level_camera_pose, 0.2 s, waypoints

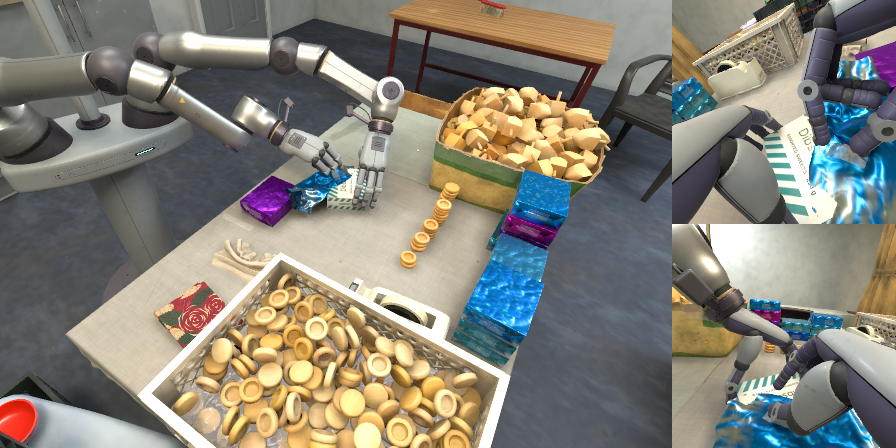R 18 583 806, 60 79 16, 63 -33 -71, 0, tips 16 35 137, 24 67 138, 6 37 98, -11 31 88. L 90 628 780, -17 99 -3, 6 4 100, 106, tips 17 19 131, 29 -124 132, 6 -121 134, -18 -118 133. Camera 657, 3 70 71, 100 -4 0
R504646451560579516563467429000t500500500i500500500m500500500r500500500 L522657445483599497506504600106t500500500i500500500m500500500r500500500

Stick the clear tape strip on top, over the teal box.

R505649451560578516562466429000i500500501 Lt500495501i505510503m495505501
